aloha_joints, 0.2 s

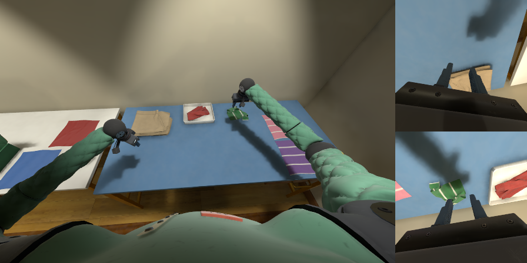R joints 39 40 -39 91 45 -87 29, 870 -342 1013, 26 0 -97, -2 100 -1, 41. L joints 10 56 -28 128 43 -89 17, 584 341 1011, 26 0 -97, 47 88 13, 39. Torso joints 915. Base. Camera 137 -2 1667, 61 -4 -79, -6 -100 0
[0.177, 0.970, -0.489, 2.234, 0.747, -1.549, 0.295, 0.36, 0.687, 0.691, -0.689, 1.584, 0.785, -1.523, 0.500, 0.37, 0.915, 0.000, 0.000, 0.000]

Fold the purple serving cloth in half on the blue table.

[0.177, 0.970, -0.489, 2.233, 0.748, -1.548, 0.295, 0.36, 0.688, 0.690, -0.689, 1.583, 0.785, -1.523, 0.500, 0.37, 0.916, 0.002, -0.056, 0.002]
